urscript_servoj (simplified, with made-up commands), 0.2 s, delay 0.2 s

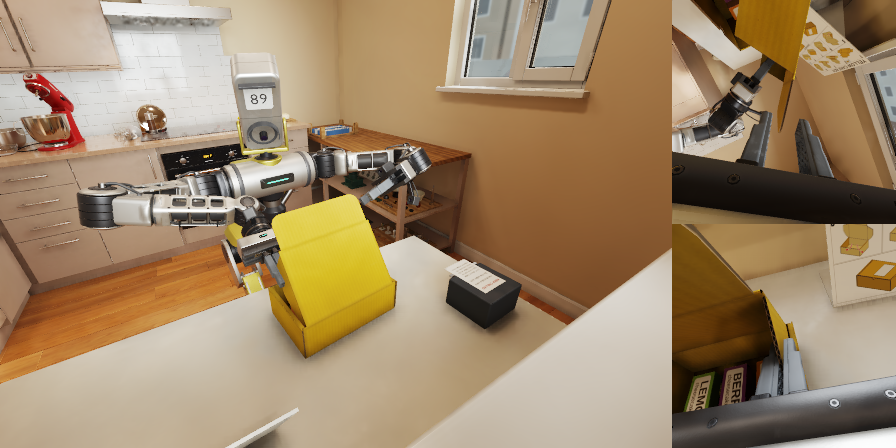R joints 114 53 -112 133 -148 74 96, 505 -180 918, 90 -1 -44, -2 -100 -2, 2. L joints 94 57 -80 100 -29 44 86, 476 77 1030, 15 -96 -22, 80 -1 60, 27. Torso joints 240. Base. Camera 999 -370 1309, -74 49 -45, 57 82 -3
right: servoj([1.9825, 0.9171, -1.9570, 2.3155, -2.5754, 1.2868, 1.6826])
right: rq_move(250)
left: servoj([1.6392, 0.9868, -1.3921, 1.7489, -0.5055, 0.7743, 1.4999])
left: rq_move(192)
set_torso([0.240])
set_base([0.000, 0.000, 0.0000])

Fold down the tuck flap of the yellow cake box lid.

right: servoj([1.9800, 0.9146, -1.9584, 2.3117, -2.5773, 1.2865, 1.6845])
right: rq_move(255)
left: servoj([1.6344, 0.9730, -1.3937, 1.7482, -0.5046, 0.7597, 1.5047])
left: rq_move(199)
